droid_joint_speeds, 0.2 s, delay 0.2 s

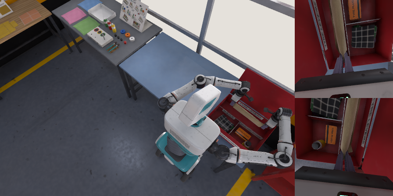R joints 108 57 -103 87 -80 93 -60, 497 -366 154, -1 0 -100, 100 -3 -1, 7. L joints 99 -11 -90 51 98 -94 -30, 505 -91 159, 0 0 -100, -100 3 0, 6. Torso joints 339. Base. Camera -374 -150 1489, 29 40 -87, 71 -70 -8

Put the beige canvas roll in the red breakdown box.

[-0.07, 0.03, -0.02, 0.07, -0.06, -0.10, 0.03, 0.96, -0.07, 0.01, -0.03, 0.03, -0.05, 0.06, 0.01, 0.97, 0.000, 0.000, 0.000, 0.00]
